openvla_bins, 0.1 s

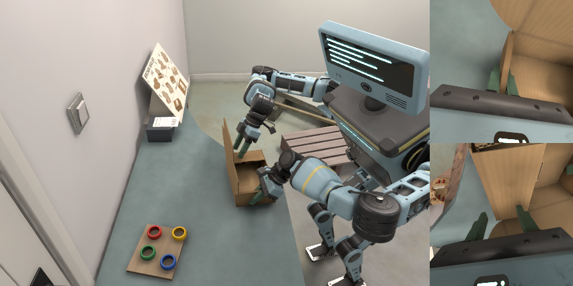R 93 31 1194, -40 84 37, 21 47 -86, 60. L 132 204 1076, -59 68 43, -14 -62 78, 9. Base. Camera 864, -2 -78 -63

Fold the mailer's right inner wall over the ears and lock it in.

130 133 131 138 128 138 116 128 128 128 128 128 128 0 128 128 128
